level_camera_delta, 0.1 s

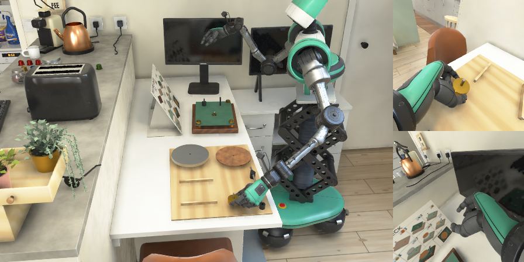R 37 652 2191, -68 64 -36, -47 -1 88, 20, tips 14 23 124, 15 71 126, 7 44 74, -10 40 66, -22 39 59. L 135 996 1198, -67 67 32, 44 0 90, 26, tips 14 -18 124, 14 -74 125, 6 -44 68, -10 -40 61, -21 -39 55. Base. Camera 1034, -1 49 87, 100 2 0

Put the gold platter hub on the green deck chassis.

R500500501500500500501t500500500i500500500m500500500r500500499l500500499 L501486499500500500486t502479495i503522495m500500498r500499497l500499498 B500500500
